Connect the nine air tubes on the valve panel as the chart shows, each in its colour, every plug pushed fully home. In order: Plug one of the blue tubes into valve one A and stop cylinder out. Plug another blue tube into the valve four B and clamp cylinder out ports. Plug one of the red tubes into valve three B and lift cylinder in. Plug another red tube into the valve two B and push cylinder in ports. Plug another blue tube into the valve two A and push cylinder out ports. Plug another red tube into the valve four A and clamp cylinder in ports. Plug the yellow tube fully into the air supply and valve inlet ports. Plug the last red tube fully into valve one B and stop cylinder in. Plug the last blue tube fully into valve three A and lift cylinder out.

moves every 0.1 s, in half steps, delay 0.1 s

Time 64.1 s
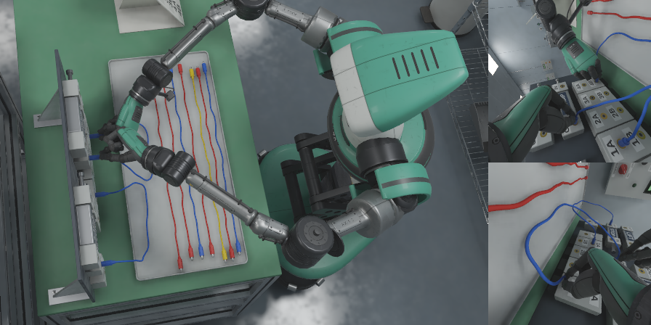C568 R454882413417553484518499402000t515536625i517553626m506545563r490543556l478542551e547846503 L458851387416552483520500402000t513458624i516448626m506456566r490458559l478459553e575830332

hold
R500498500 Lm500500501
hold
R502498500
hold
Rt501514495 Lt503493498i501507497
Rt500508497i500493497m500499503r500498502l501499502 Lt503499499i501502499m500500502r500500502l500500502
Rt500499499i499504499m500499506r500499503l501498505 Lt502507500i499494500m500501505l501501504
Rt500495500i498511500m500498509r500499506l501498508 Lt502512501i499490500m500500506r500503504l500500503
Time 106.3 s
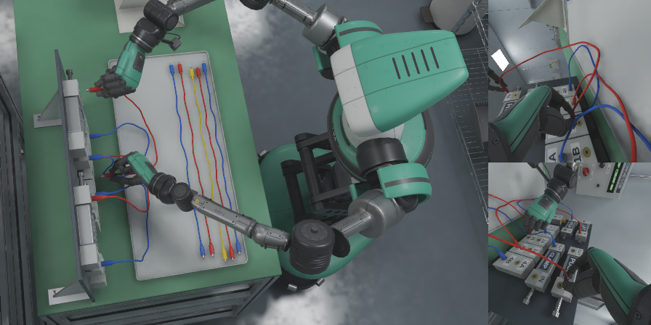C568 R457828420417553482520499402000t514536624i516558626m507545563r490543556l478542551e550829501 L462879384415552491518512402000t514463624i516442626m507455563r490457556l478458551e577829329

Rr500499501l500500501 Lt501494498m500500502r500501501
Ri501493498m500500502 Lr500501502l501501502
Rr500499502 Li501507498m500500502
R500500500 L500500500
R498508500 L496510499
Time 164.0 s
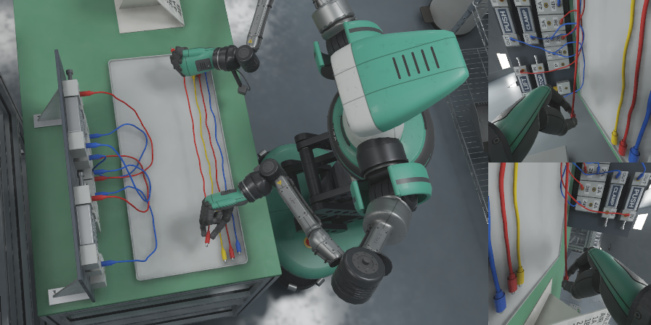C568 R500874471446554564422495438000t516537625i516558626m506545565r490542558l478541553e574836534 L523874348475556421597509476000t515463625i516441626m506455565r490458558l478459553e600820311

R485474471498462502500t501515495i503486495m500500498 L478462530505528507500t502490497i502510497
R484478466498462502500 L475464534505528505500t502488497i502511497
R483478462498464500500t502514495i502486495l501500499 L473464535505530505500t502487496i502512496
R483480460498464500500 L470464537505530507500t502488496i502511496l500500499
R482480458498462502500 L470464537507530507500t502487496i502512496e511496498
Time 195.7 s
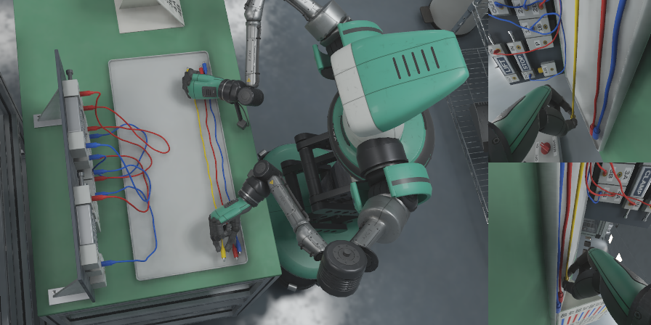C568 R511893466468554578406496465001t514536624i516559625m506544566r490542558l479541553e556831514 L533886341502553415600503505000t514465625i516442626m506456565r490458558l478459553e592822316

R500494500t500498500i500502500
R500488500t500498500i500502500
R502478500t500496500i499503500m500500502r500500502l500499502
R502470500r500500503l500499504
R500466500t501497500m500500502r500498506
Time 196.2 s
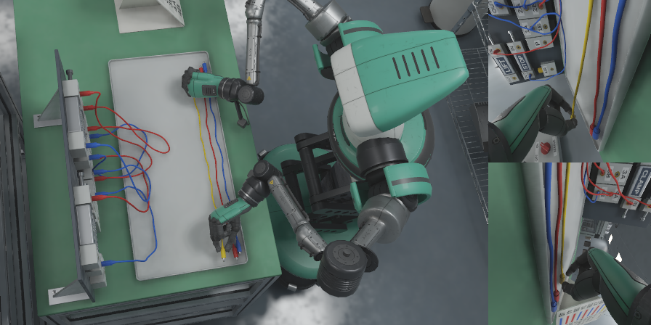C568 R511891466468554578406496465005t514533624i516562625m506544566r490542559l479541553e557831515 L533886341502553415600503505000t514465625i516442626m506456565r490458558l478459553e592822316

R500468500m500500502l500500503
R500474500m500500502e508484502
R500486500m500500502r500500502l500500502
R500494498m500500502
Rm500500502r500500501
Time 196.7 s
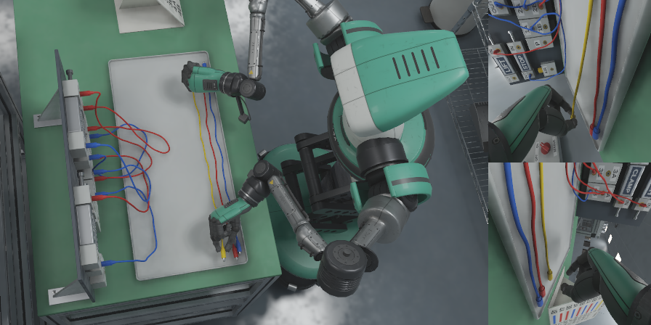C568 R511884466468553578406495465008t515530624i515563625m506544570r490540565l478540558e559827516 L534886341502553415600503505000t514465625i516442626m506456565r490458558l478459553e592822316

Rm500500502l501499501
Rm500500502
Rm500500502
hold
Rm500500502
hold
R499502504500494500500
R497502506500490500500
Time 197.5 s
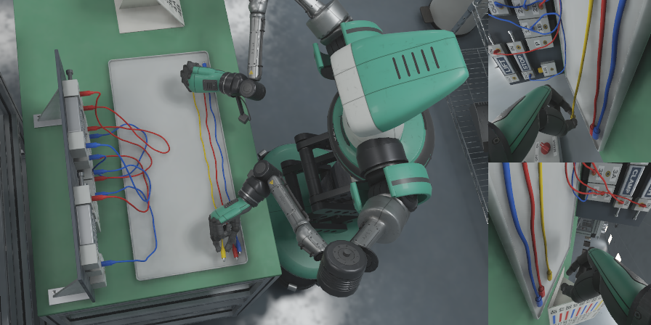C568 R511884466468553578407496465008t515530624i515563625m507544574r490540566l479539559e559827516 L533886341502553415600503505000t514465625i516442626m506456565r490458558l478459553e592822316

R497502504500492500500
hold
hold
hold
R500516502
R500532502
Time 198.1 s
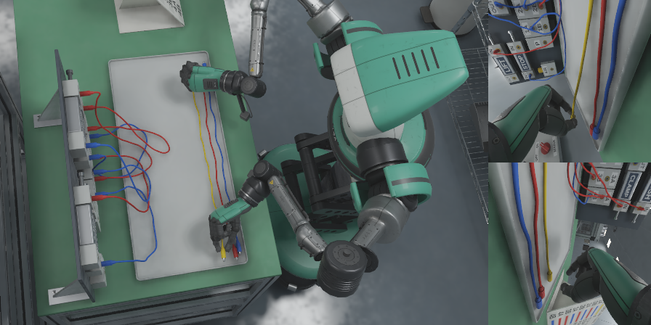C568 R510884467464553577408496460008t515530624i515563625m507544574r490540566l479539559e560828518 L533886341502553415600503505000t514465625i516442626m506456565r490458558l478459553e592822316

R498538500
R498532500
R500524500
R500518500
R498512500
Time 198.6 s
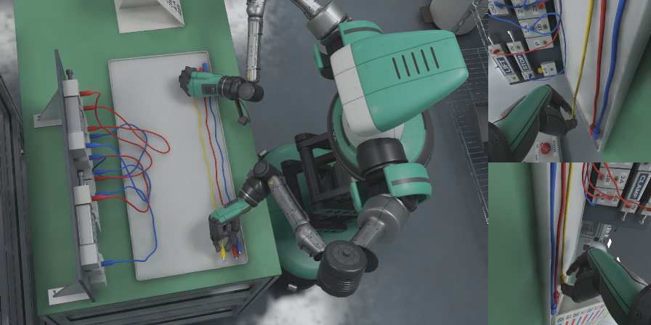C568 R510892467465553577408496461008t515530624i515563625m507544574r490540566l479539559e558832517 L533886341502553415600503505000t514465625i516442626m506456565r490458558l478459553e592822316

R498508500
R500508500 L500500500
hold
R500506502t503501500
hold
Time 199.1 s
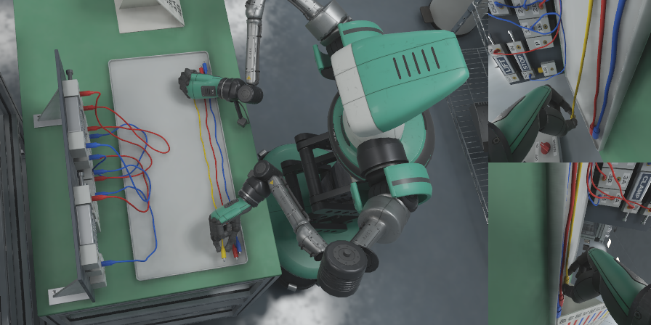C568 R509894466464553577408495461009t513530624i515563625m507544574r490540566l479539559e557832516 L534886341502553415600504505000t514465625i516442626m506456565r490458558l478459553e592822316

Rt504501500 Lt500492498m500500501l501500501
hold
Rt503503500i500497500
Rt503505500i501495500
Rt502505500
Rt502505500i501493500
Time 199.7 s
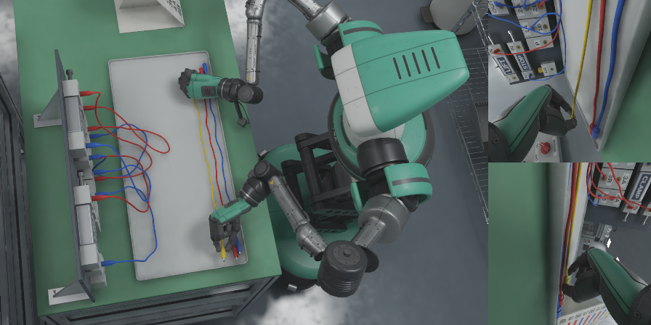C568 R509894466464553577408495461007t513531624i515563626m507544574r490540566l479539559e557832516 L534886341502553415600504505000t514464625i516442626m507456566r490458559l479459553e592822316

Rt502505500i501493499
Rt502505500i501492499
Rt501505500i501490499
R502506502t502501500i501492499
Rt502506498i502491497m500500499r500500499
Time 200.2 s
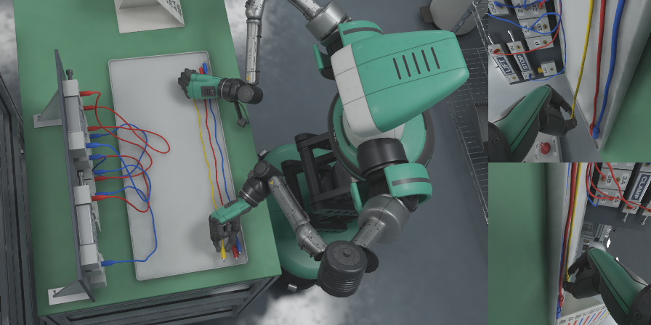C568 R509894466464553577408495460001t513536625i515560627m507544574r490540566l479539559e557832516 L534886341502553415600504505000t514464625i516442626m507456566r490458559l479459553e592822316

Rt503511496i503486495m500500497r500500497l500500498
Rt503514495i503483493
R502504502m500500497r500500497l501500497
Rt502513496i503482494m500500497r500500497
Rm500500497r500500497l501501498
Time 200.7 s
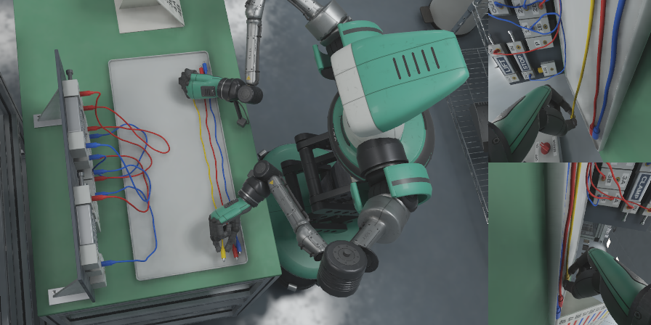C568 R509894466464553577408495461000t514538624i515559626m507544571r490540563l479539557e557832516 L534886341502553415600504505000t514464625i516442626m507456566r490458559l479459553e592822316

Rm500500497r500500497l500500498
hold
R502502502m500500497r500501497l500500498
R502494502
R502484502m500500497r500501498l500501498e507488505
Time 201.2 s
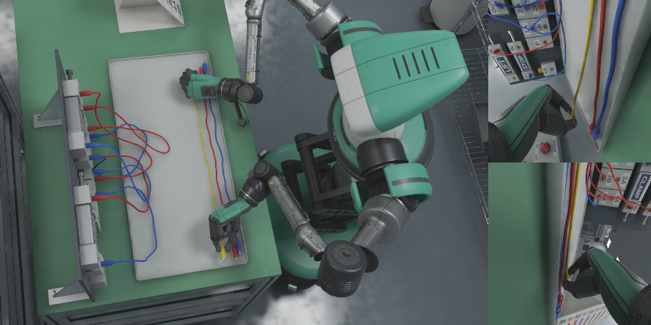C568 R509894466464553577408495461000t514537624i516558627m507544567r490541559l479540554e557832516 L534886341502553415600503505000t514464625i516442626m507456566r490458559l479459553e592822316

R502466502t502512496i503486495m500500497r499501498l500501498e511480504
R502456500t502508498i502490497
R500468500t501507498i501491497m500501499r499501500l500501500
Ri500492497m500500501r500501501
Rt501509497m500500502
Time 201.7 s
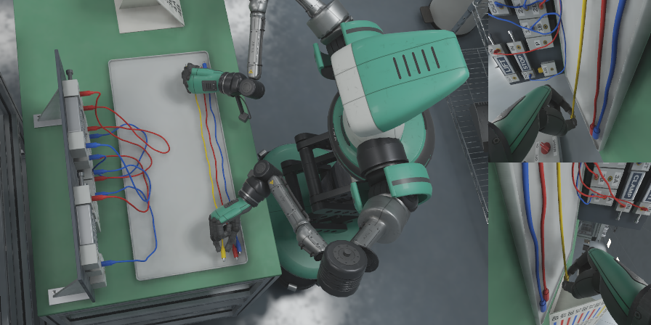C568 R509887467464553577408496460000t514536625i516557626m507545563r490542557l478541552e559829518 L534886341502553415600504505000t514464625i516442626m507456566r490458559l479459553e592822316

R500500500r500500501l501500501
hold
hold
R499480506500488500500 L503484486502510502500
R494462509498476500500 L503468474502520502500t502492498i501507498
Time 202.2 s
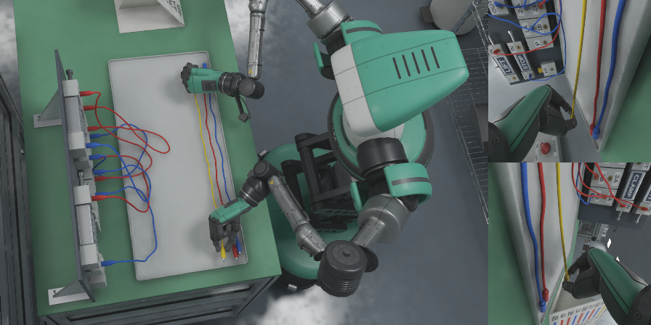C568 R509886467464553576409496460000t514536625i516558626m507544565r490542558l479541553e559829518 L533886341502553415600504504000t514464625i516442626m507456566r490458559l479459553e592822316

R495454495498468500500i502490497 L504460468502528502500t502491497e581512442
R494458476500466500500t500509498i502488497e533518539 L500462469502532502500t501491497i501509497m500500499l500500499e588534436
R490466455500464500500t499510497i502487496m500500499r500501499l500500499 L494468470504532503500t500490496i502511496m500499498r500499499e590552438
R488472438500464502500t499511496i502485495m500500498r500501498 L487474473504532503500t500490496i502513495r500499498l500499498e586560447
R488474424498462502500t500513495i502485494l500500498 L484478479501534504500t500488496i502514495m500499498e582562457
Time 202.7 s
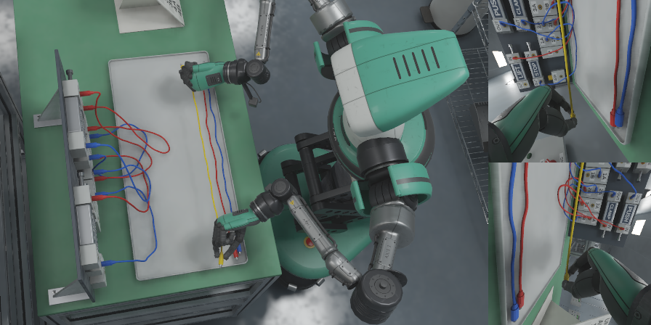C568 R507876460443554562424495435000t514537625i516558627m507544565r490542558l478541553e568831527 L532877334479555419597506478000t515463624i516442626m507455565r490458558l478459553e611827302

R490480415498462500500t502515495i503484494 L483482482501534504500t501486495i502514495e574562468
R490482406498462502500m500501499 L483484484501534504500r500499499e570554477
R489484400498462502500i502486495l500501500 L481486484503534505500t502486495e568542485
R490488394498464502500 L476490487503534505500e557538489
R490490394498464500500 L476492489503534505500e546536493
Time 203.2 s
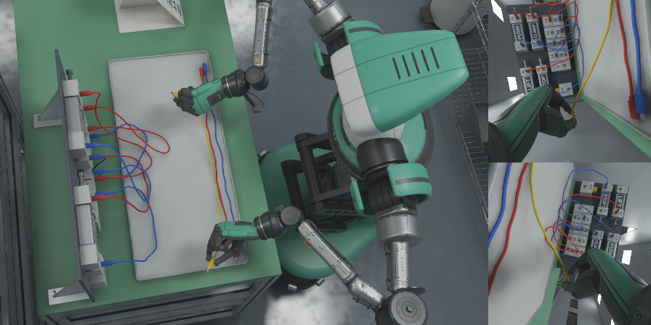C568 R503871436426554540450494414000t513536624i516557626m507545563r490543556l478542551e563826521 L526873330453555431586510450000t514464624i516442626m507455563r490457556l478458551e630841294

R488492394498466500500 L474494489504534503500e539530497
R486492395498466502500 L474494489504534503500
R486494395498464502500 L469496492502534502500
R483494397498464502500e474498446 L465498493501534504500
R478496396498466500500e475496440 L461498492503536505500
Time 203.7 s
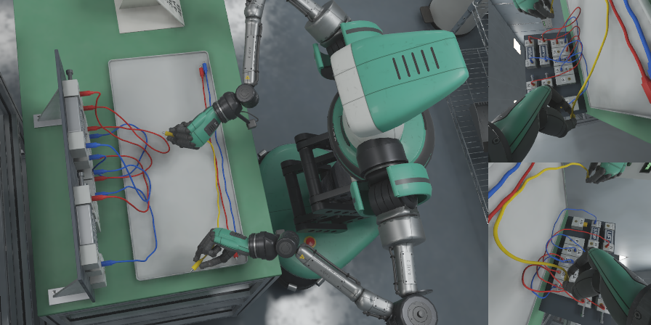C568 R499869407417553515478493403000t513536624i516557626m507545563r490543556l478542551e555824507 L518872328433554449567513427000t514463624i516442626m507455563r490457556l478458551e638848293

R475496399498466500500e477500440 L457500490504534503500
R473500411498468502500 L453502491504530503500
R470498425498472502500 L453500493504526503500
R466502434498476502500e489506475 L452502495502524502500t502488496i502512496m500500499e461488503
R458506445498480502500e486506455 L448502494502524502500t502490497i501509497e453500503
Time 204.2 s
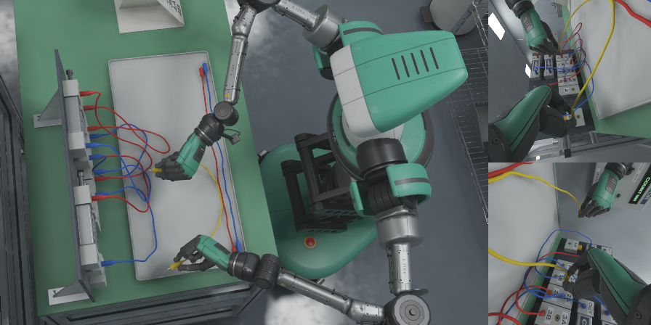C568 R492868383416553492504493400000t513536624i516557626m507545563r490543556l478542551e549823492 L505872327421553470544517412000t514463624i516442626m507455563r490457556l478458551e634845294

R448512453500484500500e489506453 L444506493502524502500t502493498i501507498m500501500r500501500e446512506
R442514454500486500500e490504445 L436504494501522504500m500501502r500501501l500500501e437518508
R433518446498486500500 L423508495501522504500l500501501
R431520438498490500500 L415510498503522505500i501507498m500500502r500500501
R439518435500494502500 L421510497504518503500t501492498i501508498l501501501
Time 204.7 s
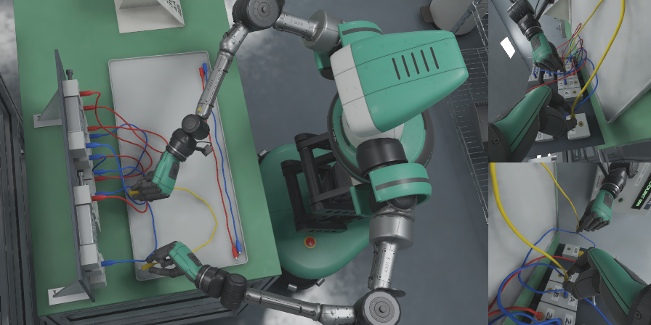C568 R477872369417553481518492402000t513536624i516557626m507545563r490543556l478542551e547824477 L488873325415552488525518405000t514464624i516442626m507456564r490458557l478459552e618848296

R455512438500496502500i503484494 L436508496502512502500i502511497l501500500e431536529
R471504451 L456504497500508502500t501494499i501509498e450534525
R482496466 L472506497t501493498i501510497e468524518
R491498484t503514496i502485495 Li501508497
Rt502510497i501489496 L496498501i501508497r500500501l500500501
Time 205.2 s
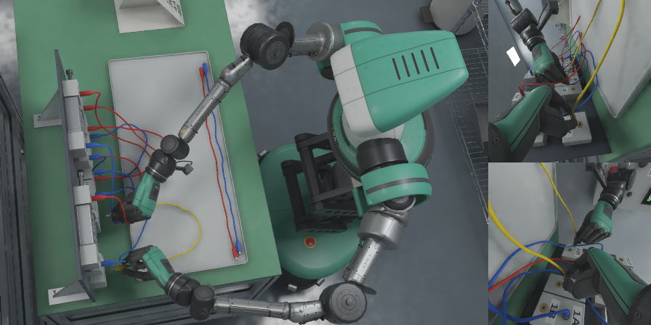C568 R468875357418553479520492402000t513536624i516557626m507545563r490543556l478542551e552822452 L474875325414551496516520403001t514465625i516443626m507455565r490457558l479459552e601856302

R500498500500500502500t502508498i501492497m500499501l501499500
R500498500m500499502r500500501l501499501
hold
Rm500500502r500499502l500500502
hold
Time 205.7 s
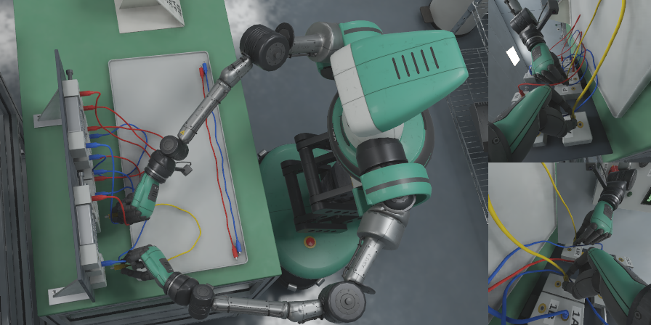C568 R467875357417552479520492402001t514535625i516557626m507544565r490543557l478541552e552823451 L474875325414551496517520403001t514465625i516443626m507455565r490457559l478459553e600856303

hold
hold
R498512500 L496510497
R496526499 L493520497
R492528498498498498500e487528504 L490524498e495508505
R490518500 L488518498e490514508
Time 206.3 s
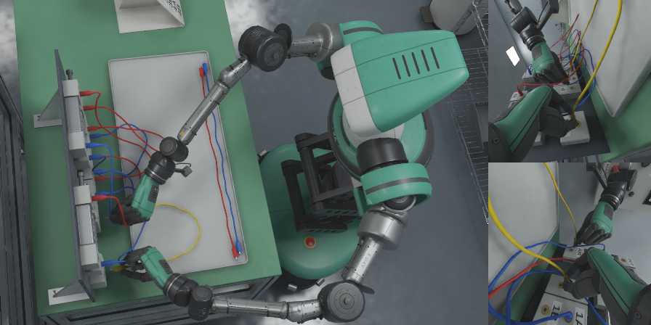C568 R467877356417552479520492402001t514535625i516557626m507545566r490542559l478541553e551825452 L473877324414551496517520403001t514465625i516443626m507455565r490457559l478459553e599857303

R488510500 L488506498e488516510
R488502498 L488500498
R487500495 L488500498
R486496497 L486500497
R493498497
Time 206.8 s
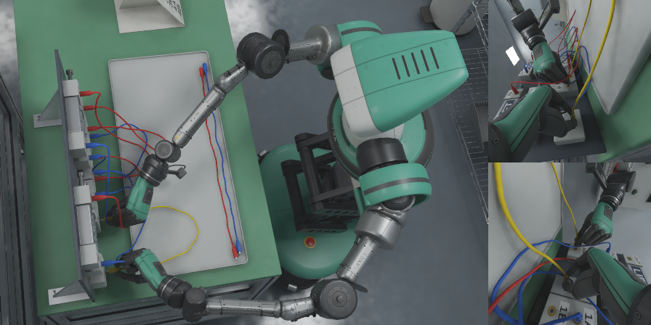C568 R464880356418553478520491402001t514535625i516557626m507545566r490542559l478541553e551828448 L470880324414551496516520403001t514465625i516443626m507455565r490457559l478459553e596859306

L494500499t501490497i501509497
Ri501491497 Lt502489497i502511497r499500499l500500499
Ri501492498 Lt501488496i502512496m500500499r499500498
Lt501485496i502514495m500500498l500499498
R496500499i501491497e497506504 L494500497500498498500t502483495i503516494
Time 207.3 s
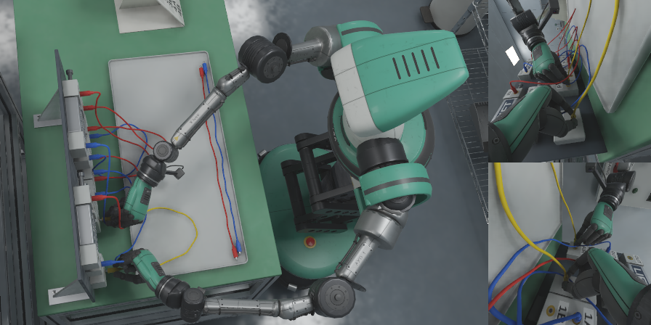C568 R463880356418553478520491402001t514535625i516557626m507545566r490542559l478541553e552829446 L469880324414551496516520403001t515465625i516444626m507455565r490458558l478459552e595859306

R494500501 L493498497r500499499
R492502500t501511497i502490497m500500499r500500499l501500499 L490500498500498498500m500500499
R492502500t501512496i502488496m500500498r500501498 L490502498
R490504500t501514496i502487496l500500498
Rt501515495i502485495 L493502497
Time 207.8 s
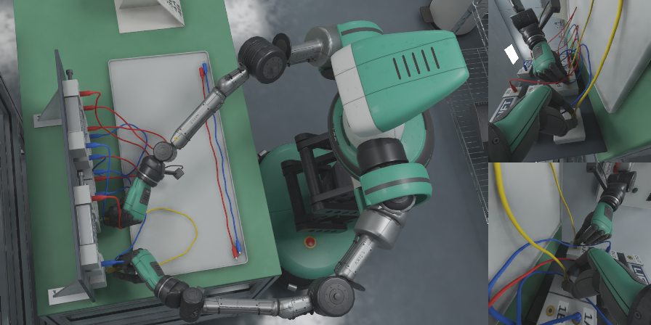C568 R463880356418553478521491403001t515535625i516557626m507545565r490542558l479541553e551830446 L469879323415552495518520404000t516464625i518444626m507455563r490457556l478458551e594859307

Rt501516495i503484494m499500499
Rt501517494i503483493r500500499
hold
R492502500
hold
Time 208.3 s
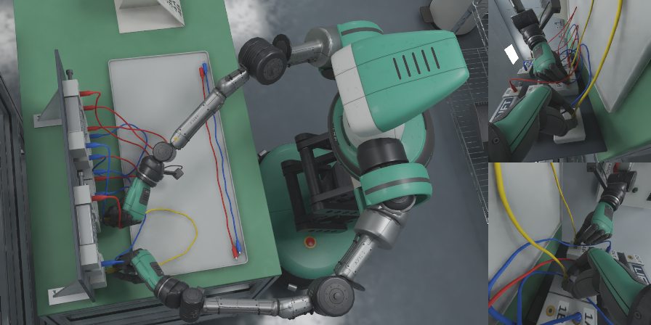C568 R462880355418553478521491403000t515536625i516556626m506545563r490543556l478541551e551830446 L469879323415552495518520404000t516464625i518444626m507455563r490457556l478458551e594859307

hold
hold
R491502502502498500500 L492502498
R489502504502492498500 L490502498501498496500
R487502506501488496500 L488500498501498494500
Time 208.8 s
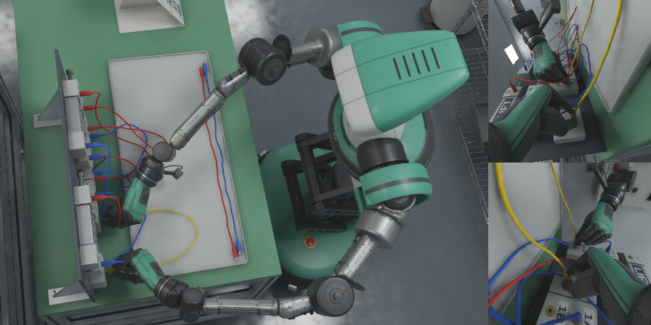C568 R462880355418553478521492403000t516536625i516556626m506545563r490543556l478541551e552830445 L469879323415552495518520404000t516464625i518444626m507455563r490457556l478458551e594859307

R487502506 L488500500501498496500
R485504503500496498500 L488502500500498498500
hold
hold
hold
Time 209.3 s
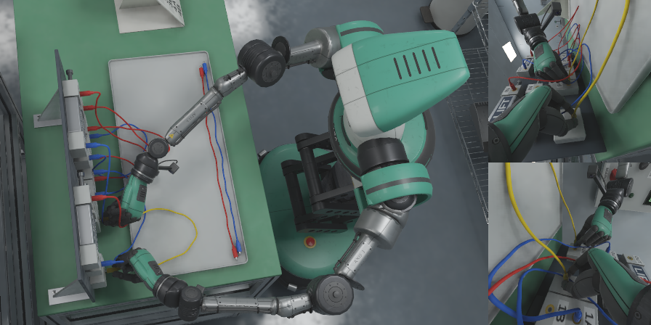C568 R462880356421555473527492404000t516536625i516557626m506545563r490543556l478541551e551832445 L468879324416555495519520404000t516464625i518444626m507455563r490457556l478458551e593858307

R494502501t500515495i502485495 L494502499t500485495i501514494m500500501
R500500500t500507497i501494497m500500502r500499502l501500501 L498500500t500493497i500506497m500501505r500501502l500500502
R502500500t499498499i500503499m500499507r500498507l501498506e495496513 L500500500t499502499i499496499m499499507r500501505l501503505
R504502501500502500500t499495500i499506500m500499509r500498509l501498505e495498513 L504500501t499505500i498493500m499501509r500502506l501503507
R516504501500510502500t499495500i499506500m500499507e496488520 L510504500499500504500t499505500i498493500m500501507
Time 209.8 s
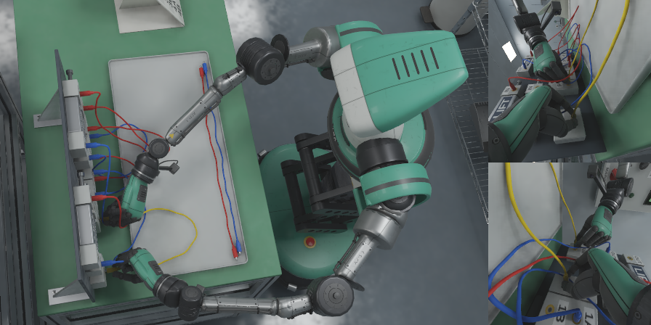C568 R462880356421555473527492404001t516535624i516558625m506544566r490541559l479541553e550831447 L468879324416555494519520404001t516465624i517442625m506456567r490458558l478459553e594858307

R526506503499516504500t499496500i499505500m500499504r500500504l500500502 L518508501498500508500t499504500r500500502l500500504
R522502500499512504500t500498500i500502500m500500502 L516506501498500508500t500501500i499499500r500500502
R512502500500506502500l500500502 Lr500500502
Rl500500502
Rt500501500i500499500 Lr500500501
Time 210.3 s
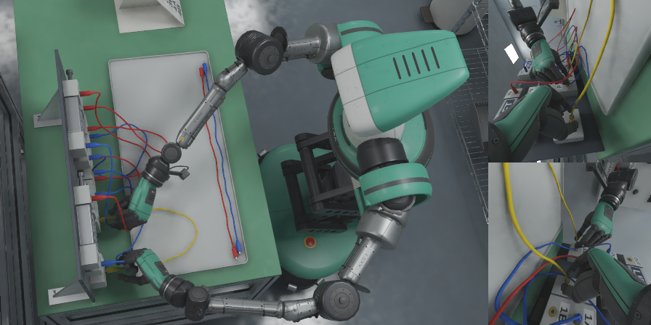C568 R466881356418553480519492402009t515530624i515564626m506543574r490540566l478539558e549829451 L471880324414551494519520404008t515470624i515436626m506457574r490459564l478461559e598859305

Lr500501501
hold
Rt500502500i500497500 Lt500497500i500503500r500501501
R500498500t500505500i500494500 L501496504t500495500i500505500
R498496500 L501496506t500495500i501506500
Rt500504500i501494500 Lt500495500i501506500
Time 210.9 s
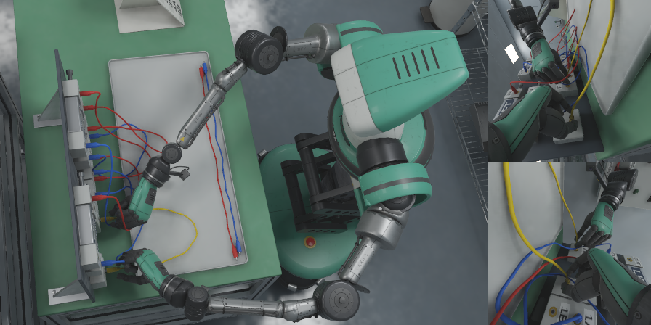C568 R466881356418553480519492402005t515532624i515561626m506543574r490540566l478539559e549829451 L471880324414551494519520404004t515467624i515439626m506457574r490460566l478461560e598859305

Rt500504500i501494500 L500498500t500495500i501506500
R502498500t500499500 Lt500495500i501506500
R500498502t500505499i501494498r500500499 Lt500498499i500503499
R496498501t501510497i502490496m500500497r500500497l501500498 L496498499t500492498i501509497m500500499r500500499l501500499
R494500499 L494498499t501486496i502515495m500500497r500500497l501500497
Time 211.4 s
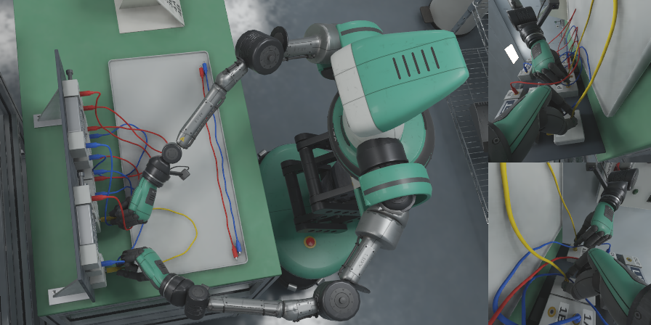C568 R466880356418553480519492402000t515534625i516554626m506543574r490540566l478539559e550828451 L471880324414551494519520404000t515463625i516445627m506457574r490460566l478461560e598859305

R494500499m500500497r500500497l501500497 L494498499t501482494i503515494
Rt500511497i501491497m500500497r500500497 L494500499t501481494m500500497r500500497l501500497
Rt500512497i501489497m500500497r500500497l500500498 Lt501480494i502515494m500500497r500500497l501500498
Rt500513496i501488496m500500497r500500497l500500498 Lm500500497l501500498
Rt500513496i501486495m500500497r500500497l500501498 Lm500500497r500500497l500500498
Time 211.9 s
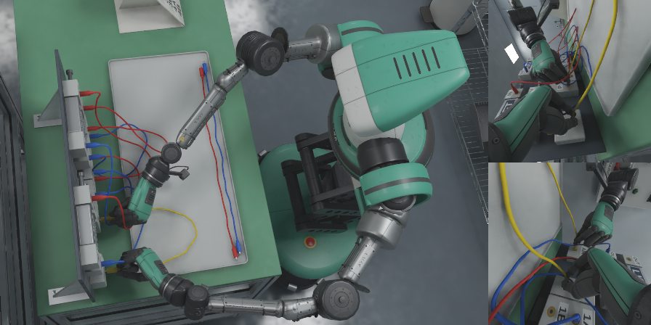C568 R466880356418553480519492402000t516537625i517554626m506544569r490540561l479539556e550828450 L471879324414551494519520404000t516463625i518447626m507457570r490460562l479461556e597859305

R492500500t500515495i502485494m500500497l501501498 Lt501484495i502515495r500500499
R489500502t501515495m500500497r500501497l500501498 L496502499t501493497i501505498m500500502r500500502l500500501
R485500501m500500497l500501498 Lt500504499i499493500m500500506r500499504l500501503
R483500503 L496504501t500507499i498488500m500500506r500500504l500500505
R479500504m500501498r499501499l500501499 L496504501t500508500i499490499
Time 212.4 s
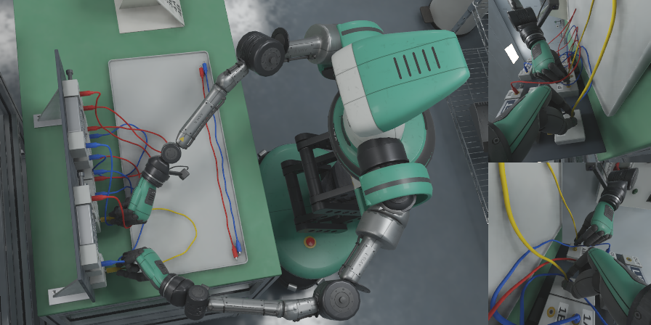C568 R466880356418553479519491402000t516536625i516553626m506544564r491541557l479541552e550829450 L471879324414551494519520404000t515463625i516445626m507457570r490460562l479461556e597859305

R477500504 Lt500506500i499495499r500500502l500500502
Rt499510497i502490497m500501500r499502499 Lt500502500
Rt499512496i502489496m500500501r500501500 Lr500499502
Rt499509497i501491497m500500502r500500501l500499501 Lt500499500
R485502503i501491497m500499503r500499502l501499502
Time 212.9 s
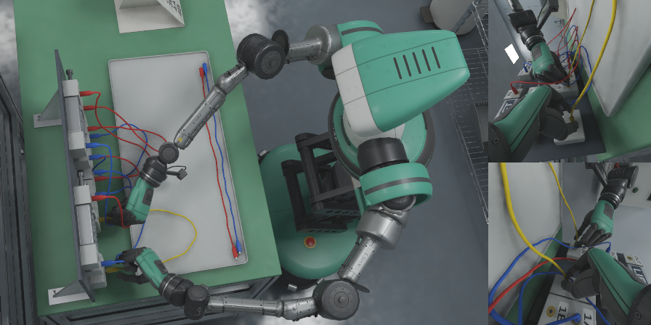C568 R464880356418554479519491402000t517536625i517553626m506545563r490543556l478542551e550829449 L471880324414551494519520404009t515470624i515436625m507457574r490460565l478461559e597859305

hold
Rt499510497m500500502r500500502l501499502
hold
L494504499
L494506499
hold
